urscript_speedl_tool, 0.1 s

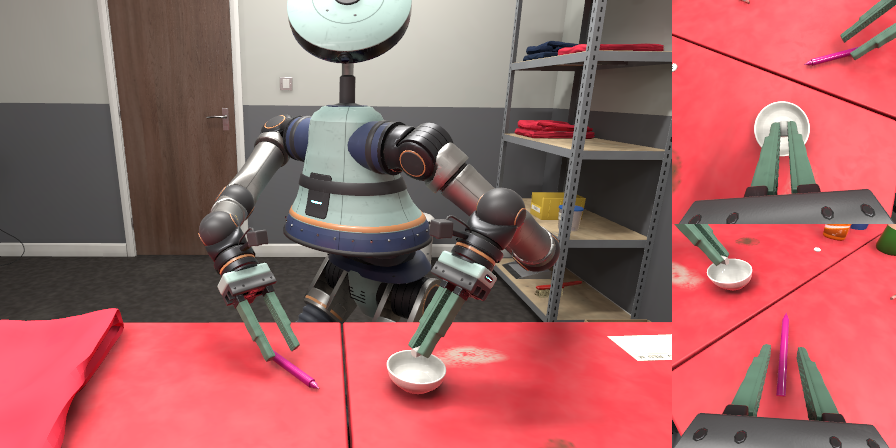R -82 376 626, 51 64 -57, -75 0 -67, 35. L 127 347 587, -52 80 -31, -51 0 86, 9. Camera 405, 0 27 96, 100 -1 0

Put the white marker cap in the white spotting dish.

speedl(in_tool([0.061, 0.001, -0.165, 0.00, 0.00, 0.00]), a=5) # right
rq_move(89) # right
speedl(in_tool([-0.021, -0.013, 0.070, 0.00, 0.00, 0.00]), a=5) # left
rq_move(255) # left
